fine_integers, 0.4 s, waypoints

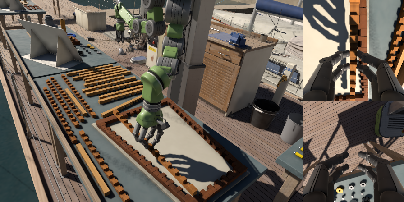R 217 -600 89, 0 0 -100, 0 100 0, 23, tips 18 -19 146, 18 19 146, -18 19 146, -18 -19 146. L 331 627 77, 5 3 -100, 94 33 6, 11, tips 18 13 145, 18 -14 146, -18 -14 146, -18 13 145. Base. Camera 531 1203 633, -28 -80 -52, -95 29 7
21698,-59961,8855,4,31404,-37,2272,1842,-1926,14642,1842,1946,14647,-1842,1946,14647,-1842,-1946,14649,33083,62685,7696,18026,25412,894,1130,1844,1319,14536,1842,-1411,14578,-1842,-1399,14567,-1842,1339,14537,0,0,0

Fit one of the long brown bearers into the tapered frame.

21765,-59969,8827,0,31409,-33,2265,1842,-1949,14723,1842,1901,14692,-1842,1901,14692,-1842,-1900,14694,20639,58334,6801,17962,25104,1591,0,1842,-1212,13206,1842,2171,12406,-1842,2152,12413,-1842,-2218,12352,-10,-15,0
